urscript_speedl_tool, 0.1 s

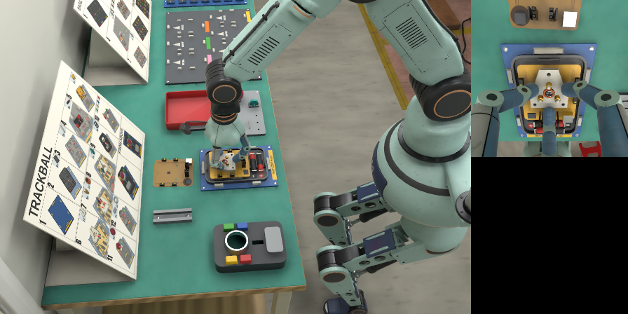R -19 929 753, 1 100 0, 43 0 90, 34, tips 0 -24 146, 22 13 146, -21 12 146. Base. Camera 972, 0 78 63, 100 -1 0

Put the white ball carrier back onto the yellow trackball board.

speedl(in_tool([0.000, 0.000, 0.000, 0.00, 0.00, 0.00]), a=5)
rq_move(221)
set_thumb([0.000, -0.021, 0.005])
set_index([0.027, 0.008, 0.013])
set_middle([-0.028, 0.015, 0.005])
set_base([0.000, 0.000, 0.00])
